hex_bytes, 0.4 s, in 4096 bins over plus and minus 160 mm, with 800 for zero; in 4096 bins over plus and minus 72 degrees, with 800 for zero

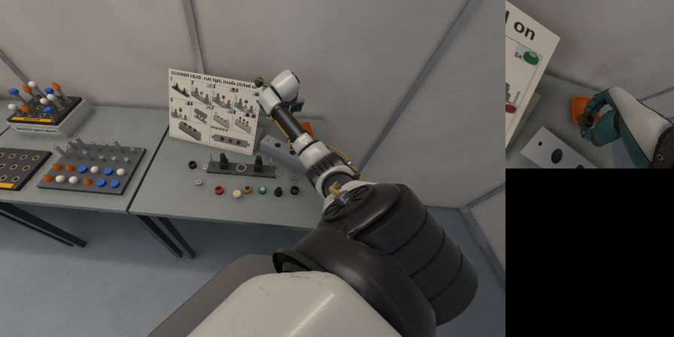R 135 552 681, 0 100 -1, 47 1 88, 25, tips 15 27 124, 24 67 126, 6 67 125, -10 43 56, -22 42 51. Base. Head -41 53. Camera 1539, 0 80 60, 100 0 0

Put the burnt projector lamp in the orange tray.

664BFE7B97F77FC8A8E51800800800800800800800800800800800800800800800800800800800800
